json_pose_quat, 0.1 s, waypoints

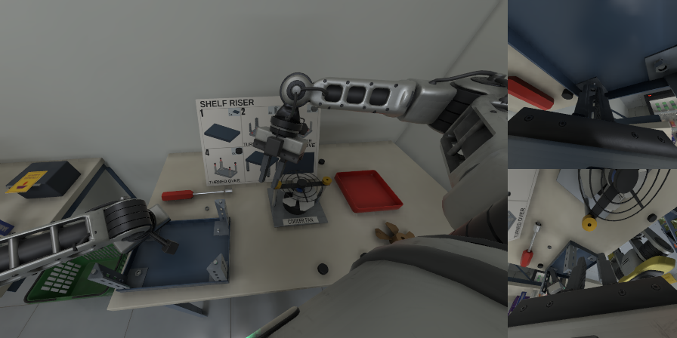R 346 -190 174, -22 36 -91, -85 -53 0, 24. L 428 140 26, 39 17 -90, -40 92 0, 12. Base. Head -26 46. Camera 113 -35 499, 63 -30 -72, -44 -90 0
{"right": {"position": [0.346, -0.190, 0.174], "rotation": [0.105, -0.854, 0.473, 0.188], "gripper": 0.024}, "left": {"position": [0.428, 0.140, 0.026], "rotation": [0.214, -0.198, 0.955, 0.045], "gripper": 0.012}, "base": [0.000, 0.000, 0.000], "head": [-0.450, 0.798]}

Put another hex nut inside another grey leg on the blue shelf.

{"right": {"rotation": [0.105, -0.857, 0.469, 0.189]}, "left": {"position": [0.427, 0.139, 0.026], "rotation": [0.213, -0.194, 0.957, 0.043], "gripper": 0.024}, "head": [-0.452, 0.796]}
